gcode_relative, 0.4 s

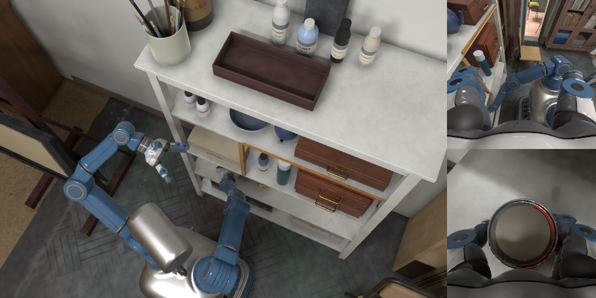R 621 98 497, 65 30 -70, 42 -91 0, 71, tips 0 -47 116, 15 46 117, -15 48 117. L 302 119 1287, -1 -92 -40, -99 -5 14, 115, tips 0 72 116, 15 -71 117, -15 -71 117. Camera -136 -422 2871, 33 23 -92, 43 -90 -7

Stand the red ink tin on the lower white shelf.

T1 G91 G1 X0.3 Y0.0 Z-6.4 A0.0 B0.0 C0.0 S56.4
